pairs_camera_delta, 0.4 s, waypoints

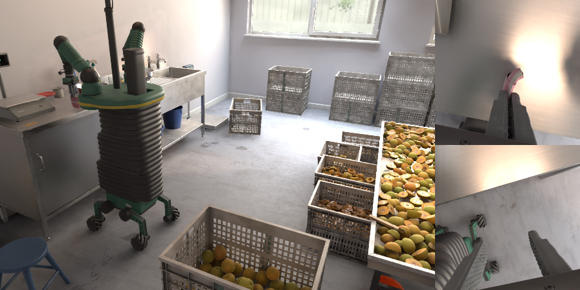R -747 -546 2801, -2 92 40, 49 -34 80, 59. L -1108 -377 2519, -2 92 40, 46 -34 82, 3. Base. Camera 1663, 1 -92 -39

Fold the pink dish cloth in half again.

R: position x=+0 y=+0 z=+0 rotation rx=+0.0 ry=+0.0 rz=-0.1 | L: position x=+0 y=-3 z=-1 rotation rx=-0.6 ry=-0.6 rz=-0.3 grip=-3 | base forward=+0 left=+0 turn_left=+0.0
